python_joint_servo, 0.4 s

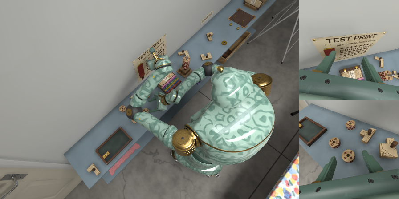R joints 72 -2 -90 99 45 -70 -109, 416 222 92, 41 64 -65, 84 -54 0, 67. L joints 84 23 -52 116 85 -125 -82, 566 69 329, 75 -19 -63, -24 -97 0, 67. Torso joints 280. Base. Camera 29 382 1182, 36 -15 -92, -57 -82 -9
right.servo_j([1.262, -0.041, -1.579, 1.729, 0.790, -1.227, -1.903])
right.gripper.move(0.067)
left.servo_j([1.470, 0.402, -0.904, 2.024, 1.481, -2.190, -1.436])
left.gripper.move(0.067)
torso.move(0.280)
base.move(0.000, 0.000, 0.000)

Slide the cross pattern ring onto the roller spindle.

right.servo_j([1.224, -0.099, -1.617, 1.608, 0.721, -1.125, -1.943])
left.servo_j([1.469, 0.403, -0.903, 2.025, 1.481, -2.189, -1.437])
